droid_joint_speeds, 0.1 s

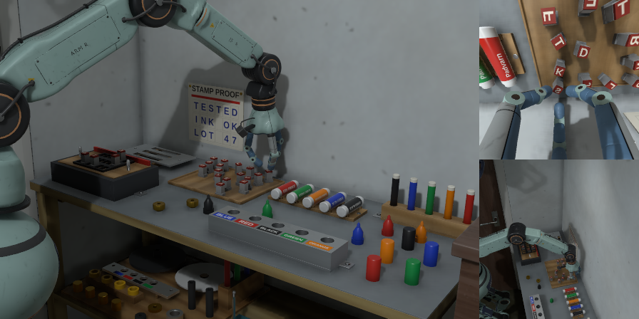R joints 4 45 69 4 48 -72, 640 -42 59, 15 3 -99, 41 91 9, 26, tips 0 -21 147, 18 10 146, -18 11 146. Torso joints 239. Base. Camera -409 -1071 517, 65 70 -29, 74 -68 1

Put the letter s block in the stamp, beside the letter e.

[0.00, 0.05, -0.01, 0.00, -0.04, -0.01, 0.82, 0.000, 0.000, 0.000, 0.000, 0.000, 0.000, 0.000, 0.000, 0.000, 0.000, 0.000, 0.000, 0.00]
